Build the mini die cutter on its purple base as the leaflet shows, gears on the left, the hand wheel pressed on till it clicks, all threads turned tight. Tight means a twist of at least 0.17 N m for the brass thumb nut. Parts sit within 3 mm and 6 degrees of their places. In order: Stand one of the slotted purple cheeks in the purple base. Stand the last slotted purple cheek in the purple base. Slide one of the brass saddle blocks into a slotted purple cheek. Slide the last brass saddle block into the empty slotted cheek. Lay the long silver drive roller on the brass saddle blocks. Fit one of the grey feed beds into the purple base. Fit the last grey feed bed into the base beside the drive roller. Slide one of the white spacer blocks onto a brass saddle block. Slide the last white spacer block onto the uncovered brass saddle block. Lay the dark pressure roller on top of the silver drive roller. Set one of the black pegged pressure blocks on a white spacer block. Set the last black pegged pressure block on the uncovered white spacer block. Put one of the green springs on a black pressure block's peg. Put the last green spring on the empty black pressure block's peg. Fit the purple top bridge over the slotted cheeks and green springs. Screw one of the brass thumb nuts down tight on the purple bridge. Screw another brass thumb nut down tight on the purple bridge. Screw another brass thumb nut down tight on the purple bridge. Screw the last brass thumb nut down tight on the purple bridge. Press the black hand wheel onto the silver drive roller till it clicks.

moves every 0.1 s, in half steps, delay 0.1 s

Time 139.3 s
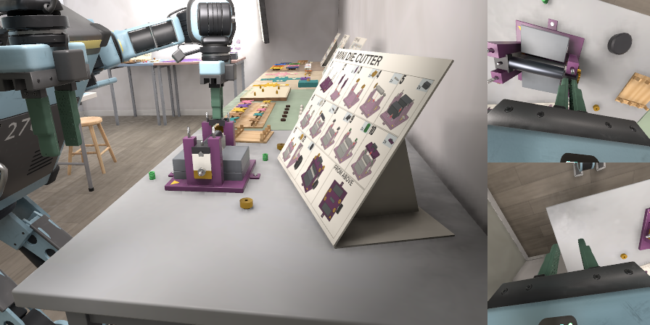C519 R439535367500600499518501598037e391495308 L483548468498600498517503599005e465494544

L500500500501500498500
hold
hold
L500506500
L500512500
L499516502
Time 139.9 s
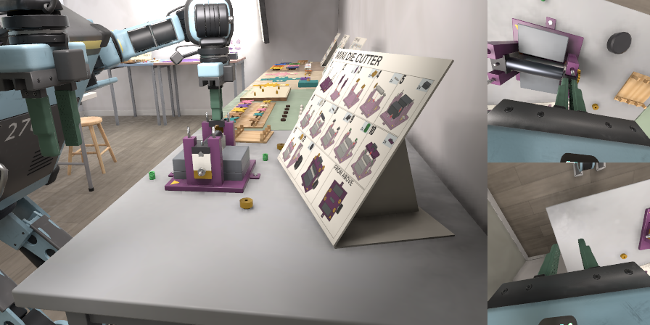C519 R439535367500600499518501598037e391495308 L483549468500600500517500599005e465493543

L499518502
L498520499
L498518499
L500512500
hold
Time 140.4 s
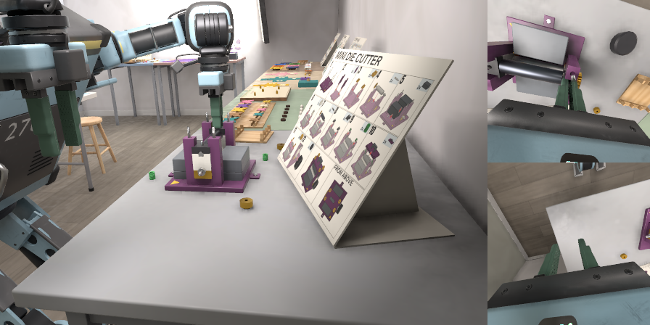C519 R439535367500600499518501598037e391495308 L483553468500600500517500599005e465495543

hold
hold
L500502500500500500510
L500502500500500500508
hold
hold
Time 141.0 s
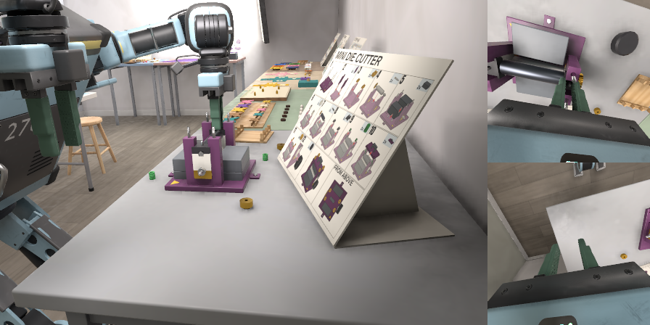C519 R439535367500600499518501598037e391495308 L482554468500600499517501599013e465495543

L500492500
L500478500
L497452500
L494426498
L477428491500500500508e492458491
